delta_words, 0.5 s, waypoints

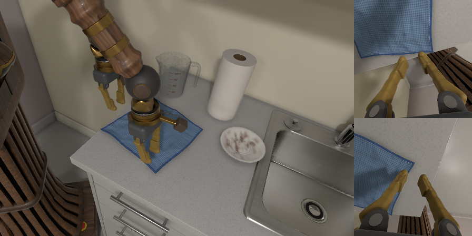R -9 481 365, 12 99 -8, -50 -1 -87, 24. L -131 472 542, 12 99 -8, -50 -1 -87, 24. Camera 560, 9 69 72, 99 -13 0

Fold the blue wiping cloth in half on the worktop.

R right 15 down 36 away 9 cw 8 tipright 2 L left 7 down 44 near 52 cw 8 tipright 2
